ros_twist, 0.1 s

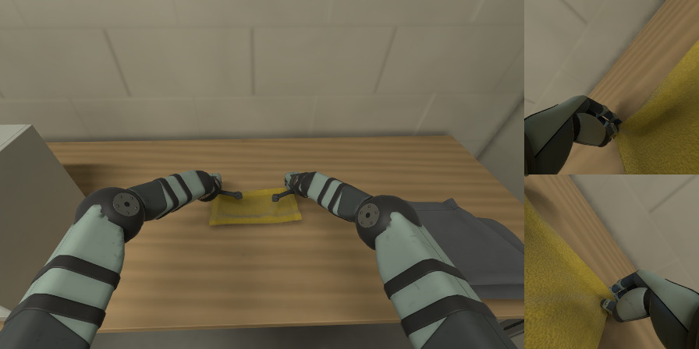R 729 -94 23, 16 1 -99, 98 13 16, 0, tips 14 38 102, 17 50 105, 1 48 105, -11 42 102. L 718 152 29, 18 2 -98, -98 -12 -18, 0, tips 10 -42 100, 19 -45 105, 1 -47 106, -11 -40 103. Base. Head 0 43. Camera 140 1 662, 73 0 -69, 0 -100 0

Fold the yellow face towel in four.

right_twist: {linear: {x: 0.001, y: 0.009, z: -0.004}, angular: {x: 0.00, y: 0.00, z: 0.00}}
right_gripper: {position: 0.000}
right_thumb: {thumb_x: 0.000, thumb_y: 0.000, thumb_z: 0.000}
right_index: {index_x: 0.000, index_y: 0.000, index_z: 0.000}
right_middle: {middle_x: 0.000, middle_y: 0.000, middle_z: 0.000}
right_ring: {ring_x: 0.000, ring_y: 0.000, ring_z: 0.000}
left_twist: {linear: {x: 0.003, y: 0.003, z: -0.012}, angular: {x: 0.00, y: 0.00, z: 0.00}}
left_gripper: {position: 0.000}
left_thumb: {thumb_x: 0.000, thumb_y: 0.000, thumb_z: 0.000}
left_index: {index_x: 0.000, index_y: 0.000, index_z: 0.000}
left_middle: {middle_x: 0.000, middle_y: 0.000, middle_z: 0.000}
left_ring: {ring_x: 0.000, ring_y: 0.000, ring_z: 0.000}
cmd_vel: {linear: {x: 0.000, y: 0.000}, angular: {z: 0.00}}
head: {pan: 0.00, tilt: 0.00}
